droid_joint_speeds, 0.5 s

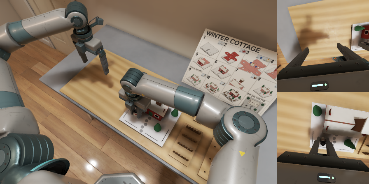R joints 91 -11 -95 93 -90 85 -84, 439 210 56, 0 -1 -100, 15 -99 1, 26. L joints 111 80 -98 117 99 -100 45, 458 487 178, 0 0 -100, 15 -99 0, 128. Torso joints 628. Base. Camera 212 -34 759, 39 38 -84, 67 -74 -2

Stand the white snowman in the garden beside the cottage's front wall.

[-0.01, 0.02, -0.01, 0.02, -0.02, -0.02, 0.01, 0.82, 0.00, 0.00, 0.00, 0.00, 0.00, 0.00, 0.00, 0.00, 0.000, 0.000, 0.000, 0.000]
